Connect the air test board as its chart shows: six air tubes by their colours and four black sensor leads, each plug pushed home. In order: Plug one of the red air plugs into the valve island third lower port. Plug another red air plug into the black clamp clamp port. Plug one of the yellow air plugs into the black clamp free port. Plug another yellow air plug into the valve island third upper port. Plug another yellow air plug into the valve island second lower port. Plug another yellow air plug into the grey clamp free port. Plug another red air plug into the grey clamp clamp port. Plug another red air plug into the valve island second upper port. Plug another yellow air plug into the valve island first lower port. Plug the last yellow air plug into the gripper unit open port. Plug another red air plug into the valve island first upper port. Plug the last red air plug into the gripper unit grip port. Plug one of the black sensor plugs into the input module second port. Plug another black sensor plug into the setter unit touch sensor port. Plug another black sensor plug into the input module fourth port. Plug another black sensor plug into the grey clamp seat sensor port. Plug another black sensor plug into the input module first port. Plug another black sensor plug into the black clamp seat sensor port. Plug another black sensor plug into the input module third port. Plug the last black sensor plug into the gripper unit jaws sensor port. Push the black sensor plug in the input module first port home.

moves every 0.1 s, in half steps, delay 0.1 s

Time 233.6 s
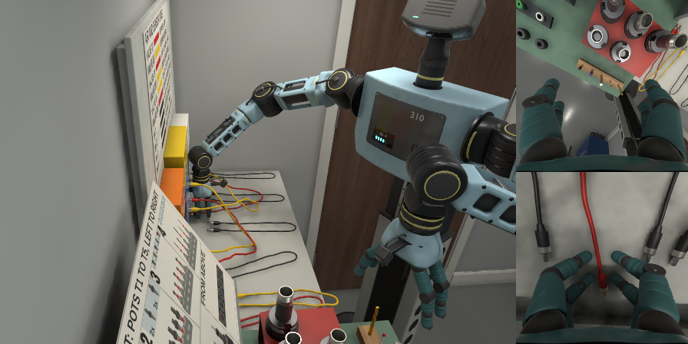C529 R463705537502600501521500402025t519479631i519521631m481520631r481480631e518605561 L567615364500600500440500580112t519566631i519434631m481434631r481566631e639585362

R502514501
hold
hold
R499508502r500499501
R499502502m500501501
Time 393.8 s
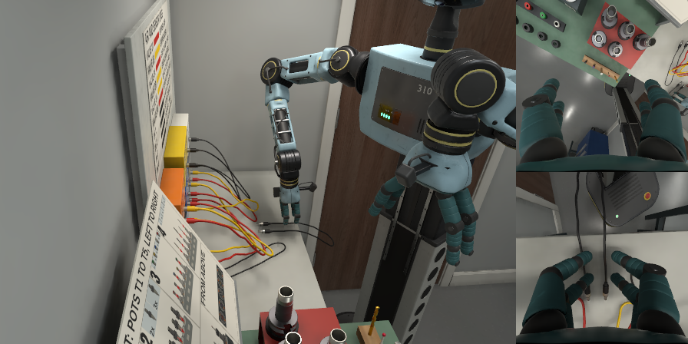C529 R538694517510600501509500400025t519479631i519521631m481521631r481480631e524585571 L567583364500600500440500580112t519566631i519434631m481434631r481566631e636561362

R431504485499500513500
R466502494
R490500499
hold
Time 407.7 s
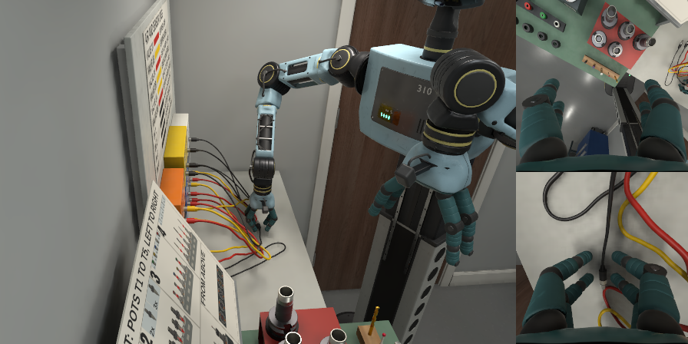C529 R515702515501600496401500487025t519480631i519521631m481520631r481479631e522589566 L567583364500600500440500580112t519566631i519434631m481434631r481566631e636561362

R503522500
hold
Rm500500501
R502512501r500499501
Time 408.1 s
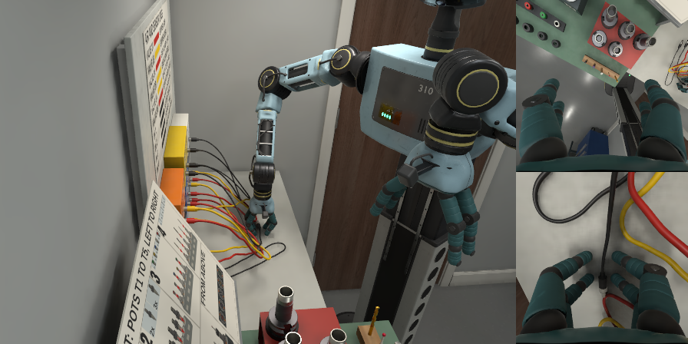C529 R515706514500600497401500487025t519480631i519521631m481521630r481480630e522592564 L567583363500600500440500580112t519566631i519434631m481434631r481566631e636561362

hold
hold
hold
R502514501t500505500i500495500m500496501r500504501
Ri500490500m500490501r500509501
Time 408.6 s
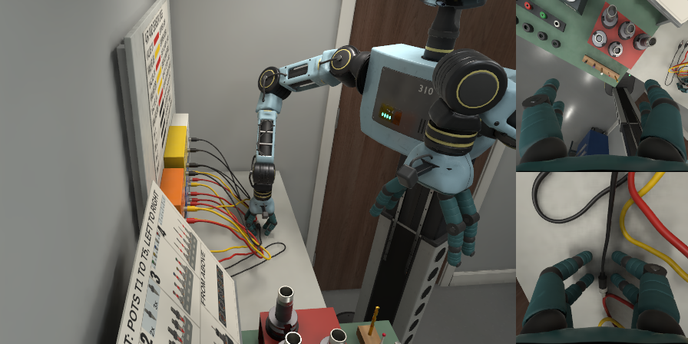C529 R515706514500600497401500487025t519480631i519521631m481521630r481480630e522592564 L567583363500600500440500580112t519566631i519434631m481434631r481566631e636561362

hold
Rt500505500i500496500m500495500r500504500
Rt500505500i500497500m500493499r500506499
Rm500493499r500506499
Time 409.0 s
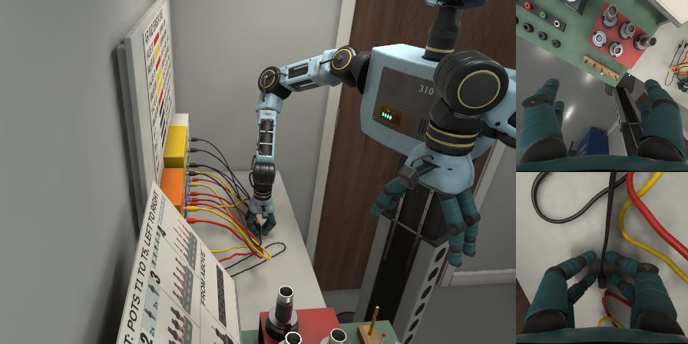C529 R515705514500600498401499487010t519487631i519513631m481519631r481483631e522592564 L567583363500600500440500580112t519566631i519434631m481434631r481566631e636561362

Rm500494500r500505500
hold
Rr500505500
hold
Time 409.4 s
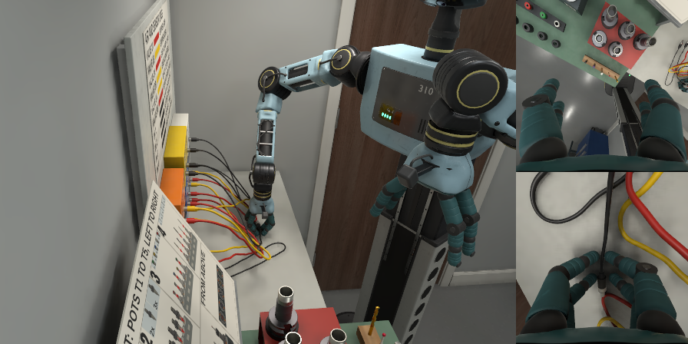C529 R515705514499600498401499487006t519489631i519511631m481518631r481485631e522592564 L567583363500600500440500580112t519566631i519434631m481434631r481566631e636561362

Rm500497500r500504500
R503512503t500505498i500493497m500491497r500507497
R503506503t500508497i500488495m500485495r500512495
R503502503t500511495i500483492m500480492r500517492
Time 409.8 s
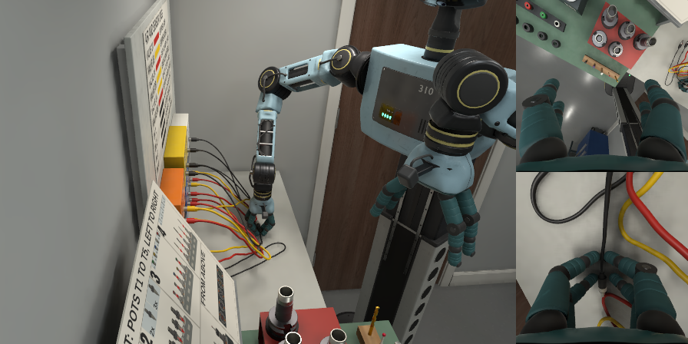C529 R514705514499600498401499487003t519491630i519509630m481518631r481487630e522592564 L567583363500600500440500580112t519566631i519434631m481434631r481566631e636561362

R506492502t500511495i500483492m500481493r500516493
R506478502m500483493
R504464501
R503470500i500483492
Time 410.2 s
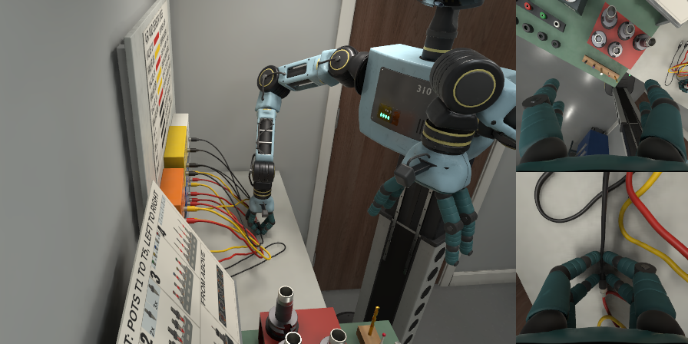C529 R515703514500600496401500487001t519491630i519509630m481513630r481489630e522590566 L567583364500600500440500580112t519566631i519434631m481434631r481566631e636561362

hold
hold
hold
hold
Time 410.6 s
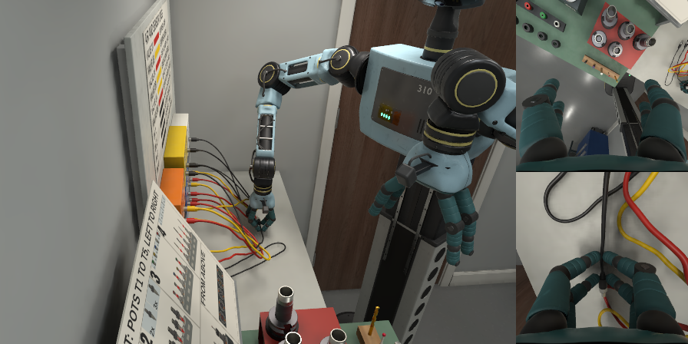C529 R515701514500600496401500487001t519491630i519509630m481513630r481489630e522589567 L567583364500600500440500580112t519566631i519434631m481434631r481566631e636561362

hold
R505456497500484500500i500485493m500485494r500515494
R508412494502468501500t500509496i500486493m500486494r500513494
R508378488502454501500i500487494m500487495r500512495
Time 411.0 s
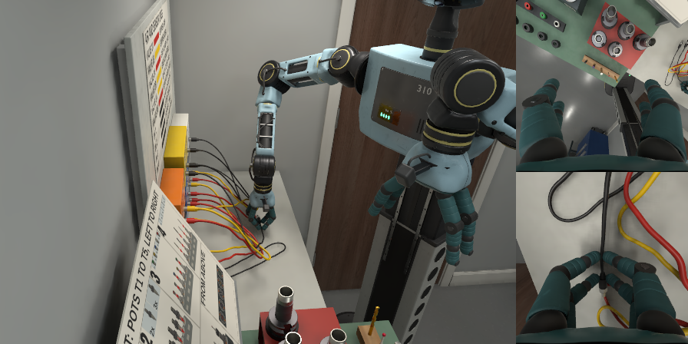C529 R515697514501600496402500483001t519491630i519509630m481513630r481489630e522588568 L567583364500600500440500580112t519566631i519434631m481434631r481566631e636561362

R506368484502446501500m500488495
R501362477502436501500t500508496
R496358468502426501500t500508497i500488495r500511496
R493352459502416501500m500489496
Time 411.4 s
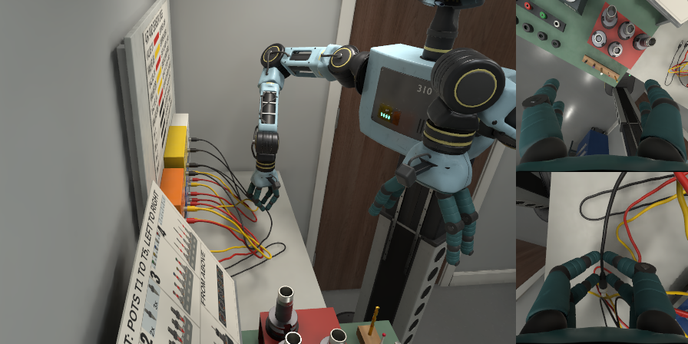C529 R515671510500600497415499447002t519491630i519509630m481513630r481489630e524573575 L567583364500600500440500580112t519566631i519434631m481434631r481566631e636561362

R488352450502408501500
R483358435500404500500r500511495
R480372416500402500500
R473400391502406501500e438540425
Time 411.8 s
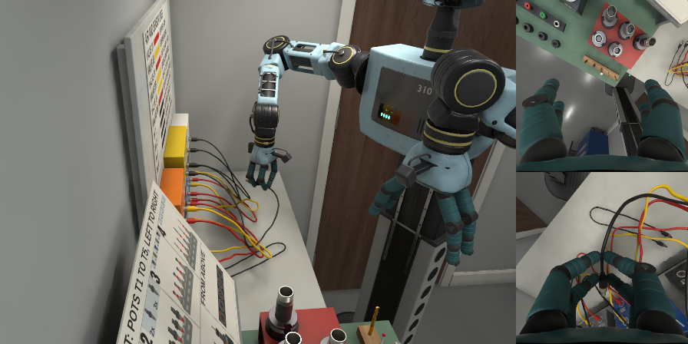C529 R513647500501600497456498410002t519491630i519509630m481513630r481489630e523570574 L567583364500600500440500580112t519566631i519434631m481434631r481566631e636561362

R465434373502412501500e425554394
R445484372500426503500e428554381
R429532384499442502500e446554386
R417574416497460503500
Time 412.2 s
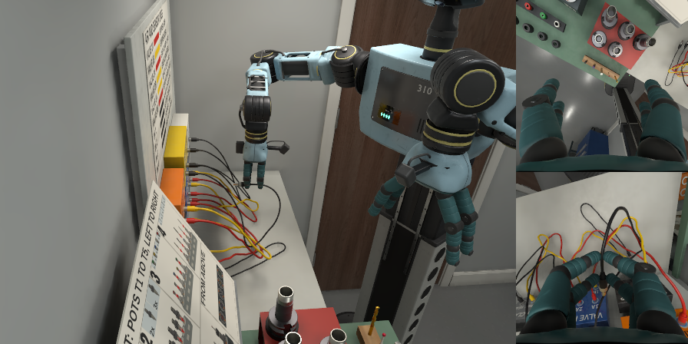C529 R505641481501600498497499400002t519491630i519509630m481513630r481489630e514577560 L567583364500600500440500580112t519566631i519434631m481434631r481566631e636561362

R414598446497476503500
R424610471496486505500
R438610483
R455606490498496506500
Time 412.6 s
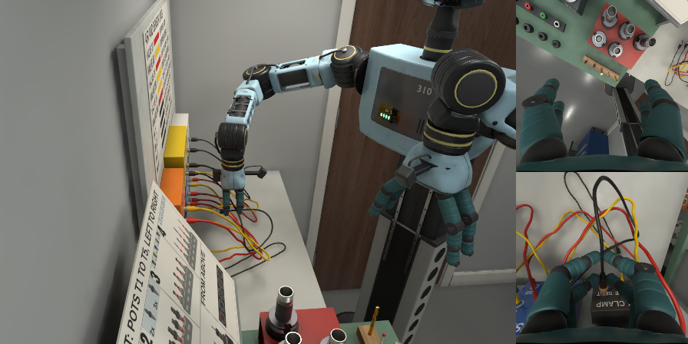C529 R490659471502600498512497401002t519491630i519509630m481513630r481489630e509587544 L567583364500600500440500580112t519566631i519434631m481434631r481566631e636561362

R467600492498500506500
R468586494
R466566494
R461544495
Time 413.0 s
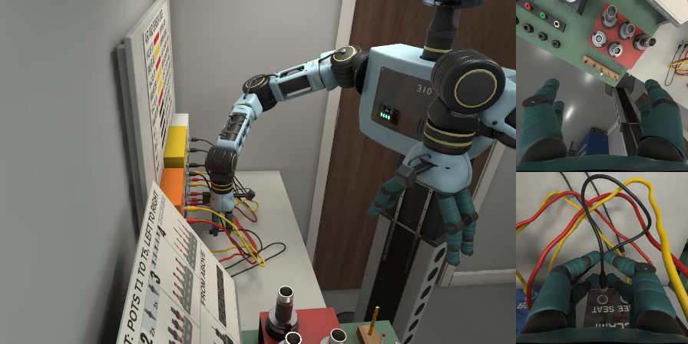C529 R485673469500600497512497401002t519491630i519509630m481513630r481489630e510592540 L567583364500600500440500580112t519566631i519434631m481434631r481566631e636561362

R460524497
R472512499
hold
hold
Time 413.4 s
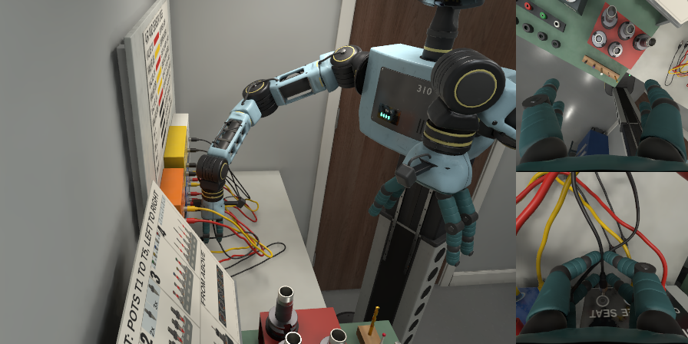C529 R479678469500600497512497401002t519491630i519509630m481513630r481489630e510595535 L567583364500600500440500580112t519566631i519434631m481434631r481566631e636561362

hold
hold
R502498501499500502500
R497498500
R493496499499502504500
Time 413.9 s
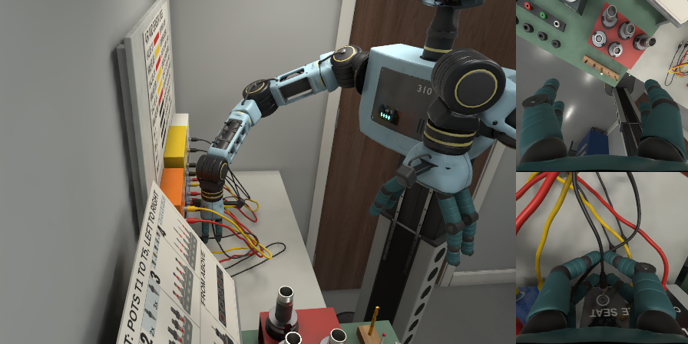C529 R478678469499600496512497401002t519491630i519509630m481513630r481489630e510595535 L567583364500600500440500580112t519566631i519434631m481434631r481566631e636561362

R490494499500502506500
R490496499500502506500
R489500501
R489502501499500502500
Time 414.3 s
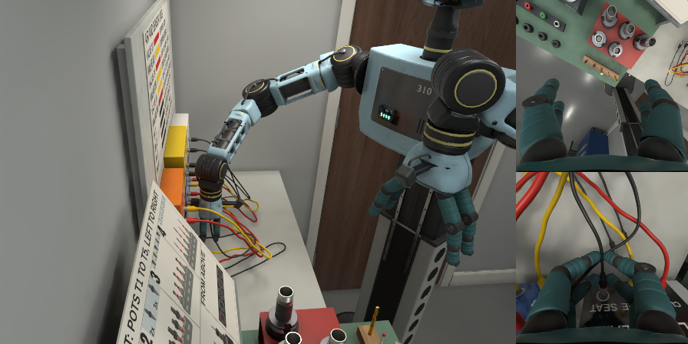C529 R476677468496600496511497401002t519491630i519509630m481513630r481489630e510595534 L567583364500600500440500580112t519566631i519434631m481434631r481566631e636561362

R490502499
R492502501
hold
hold
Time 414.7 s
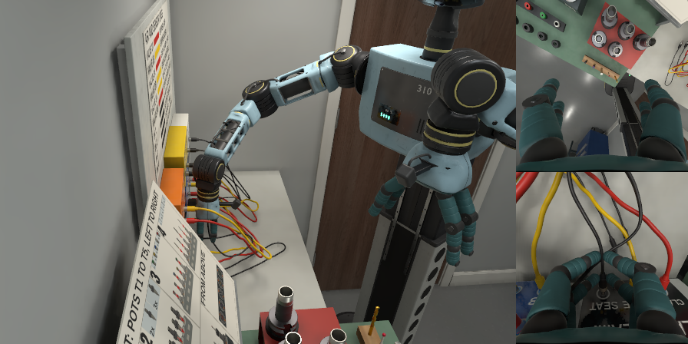C529 R474678468496600496511496401002t519491630i519509630m481513630r481489630e510595534 L567583364500600500440500580112t519566631i519434631m481434631r481566631e636561362

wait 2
Rt500509496i500485493m500486494r500513494
R497500500t500514493i500478488m500478489r500521489
R494500500t500515492i500476487m500477488r500522488
R490500499
R487500499
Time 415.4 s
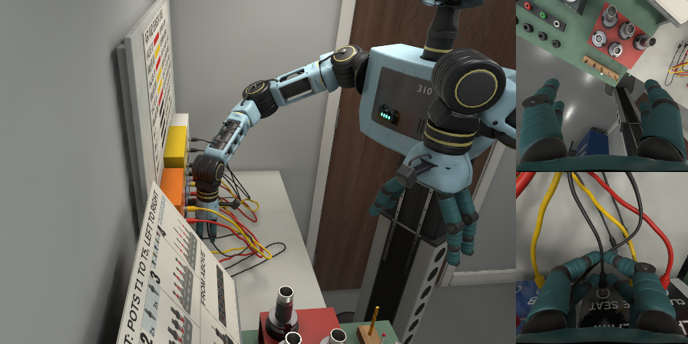C529 R474678468496600496511496401001t519491630i519509630m481513630r481489630e510595533 L567583364500600500440500580112t519566631i519434631m481434631r481566631e636561362

R484502500r500522488
R484502500
R483500498
R482500500
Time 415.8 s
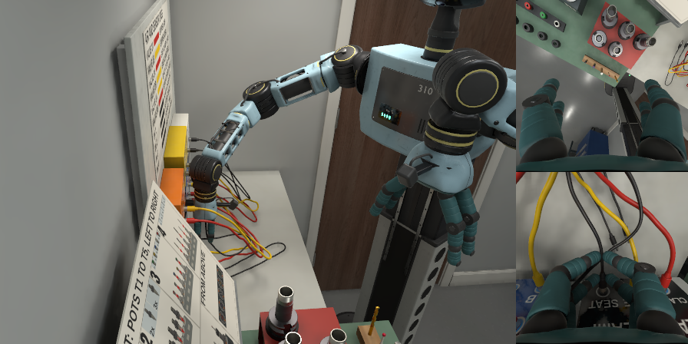C529 R473678468497600496511497401001t519491630i519509630m481513630r481489630e510595532 L567583364500600500440500580112t519566631i519434631m481434631r481566631e636561362

R480500498
R482500500
hold
hold
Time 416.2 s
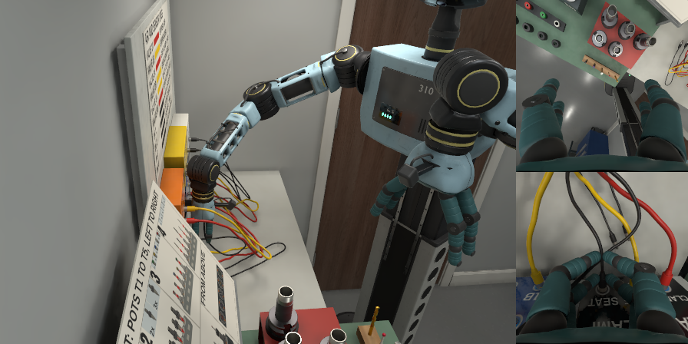C529 R471678467497600496511497401001t519491630i519508630m481512630r481489630e510596530 L567583364500600500440500580112t519566631i519434631m481434631r481566631e636561362

hold
hold
R494500500i500477487m500478489
R502498501t500509495i500485492m500485493r500515493
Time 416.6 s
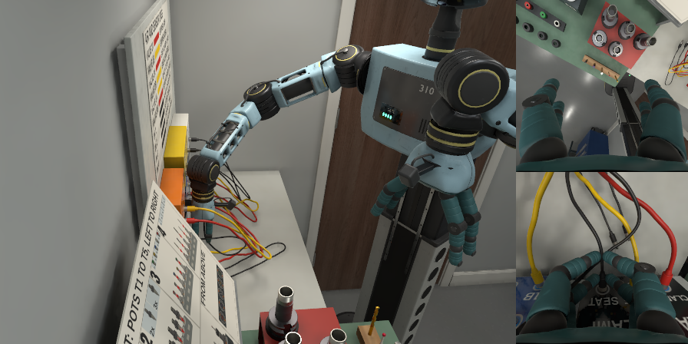C529 R471678468497600496511497401001t519491630i519509630m481512630r481489630e510596530 L568583364500600500440500580112t519566631i519434631m481434631r481566631e636561362

R504498501500500500500t500497499i500500498m500498498r500502498
R503496503t500489501i500511501m500507501r500492501
R509486505t500488501i500513501m500509501r500491501
R518468510t499488502i500513502m500509502r500490502
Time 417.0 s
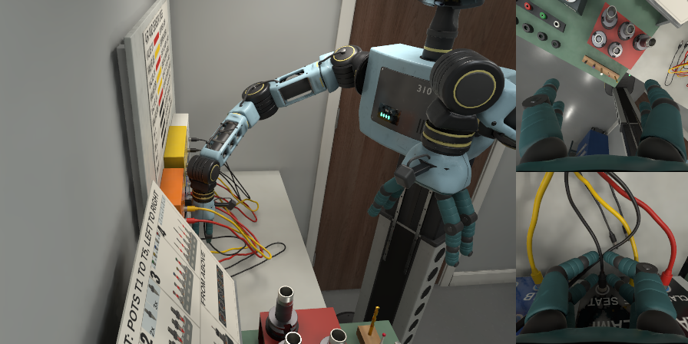C529 R471678467497600496511497401010t519486630i519512630m481515630r481486630e510595531 L566583363500600500440500580112t519566631i519434631m481434631r481566631e636561362

R525442517t499492501i500506501m500505501r500494501e491470537
R524418521t500499500i500502500m500501500r500498500
R518398521
R514388518t500503500
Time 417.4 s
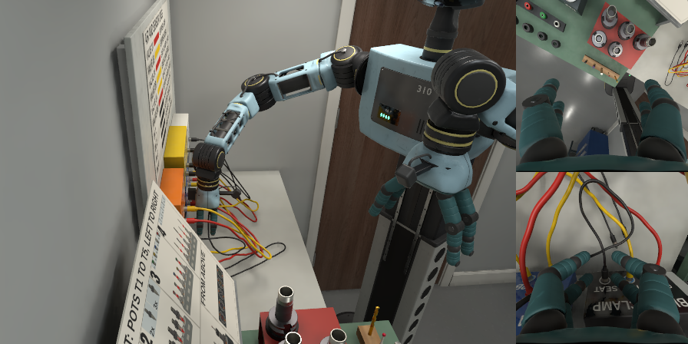C529 R475665470496600496511496401027t519478631i519521631m481521631r481479631e509589540 L567583364500600500440500580112t519566631i519434631m481434631r481566631e636561362

R511380512
R510378506t500501500i500499500r500501500
R517376505501498498500
R532384509501496496500t500501500
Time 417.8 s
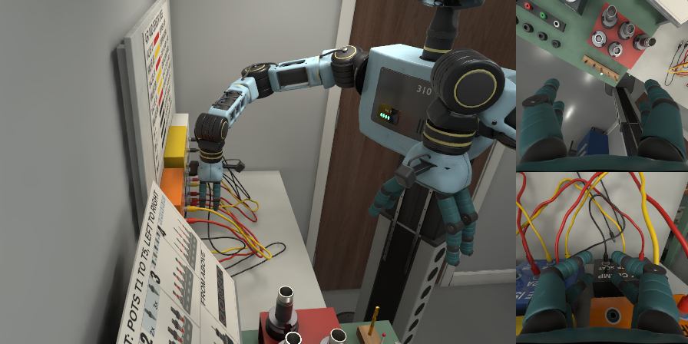C529 R477645472496600496512496401025t519479631i519520631m481520631r481480631e508582545 L567583364500600500440500580112t519566631i519434631m481434631r481566631e636561362

R568416520504488490500t500505498i500494498m500494498r500506498
R603454531505480486500t500503500i500497500m500497500r500503500e510480538
R633486539506474481500t500503499i500495499m500495499r500505499e514484542
R643504543508472478500t500502501i500498501m500498501r500502501
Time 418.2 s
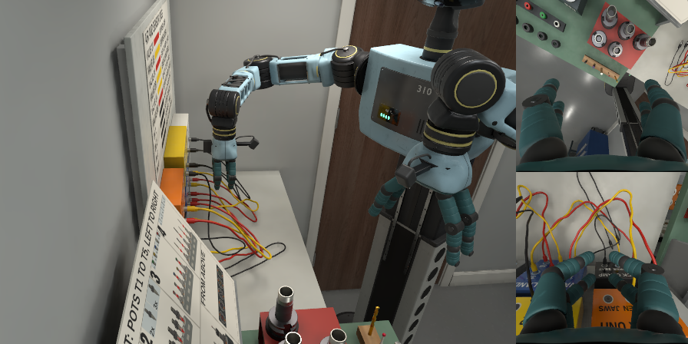C529 R489634475501600497519497402018t519483630i519517630m481517630r481483630e509579550 L567583364500600500440500580112t519566631i519434631m481434631r481566631e636561362

R646520546510472477500t500502500i500497500m500498500r500503500
R641536546510470477500t500506498i500492497m500492497r500508497
R628562545511470478500t500501500i500498500m500499500r500502500
R611588544510472479500t500504499i500493498m500493498r500507498
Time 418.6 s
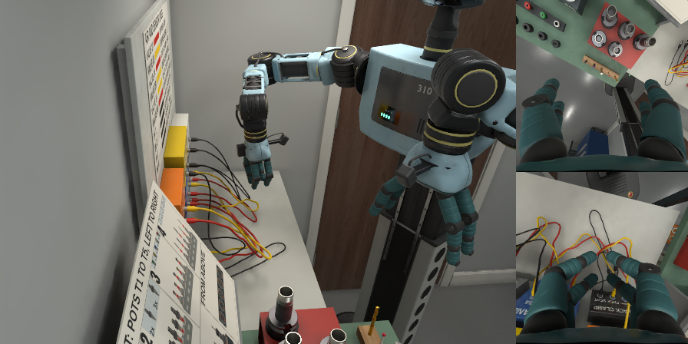C529 R513638483512599503535499406009t519486630i519512630m481513629r481488630e512578557 L567583364500600500440500580112t519566631i519434631m481434631r481566631e636561362

R586612541509474481500t500501501i500500502m500500502r500500502
R566628540509476484500t500502500i500498500m500498500r500502500
R552636538509478487500t500502501i500500502m500500502r500500502
R545638534508482488500t500501500i500498500m500498500r500502500
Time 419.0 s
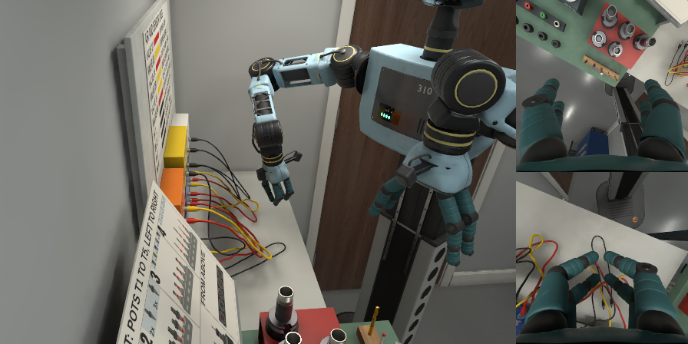C529 R527658489521597512549500413006t519488630i519510630m481511630r481490630e514584557 L567583364500600500440500580112t519566631i519434631m481434631r481566631e636561362

R536632526505486491500t500505498i500491497m500492497r500509497e507550471
R524624518504490495500t500501500i500498500m500499500r500502500e505548467
R512616511t500505498i500493497m500493497r500507497
R506606505500498500500t500499501i500501501m500500501r500500501
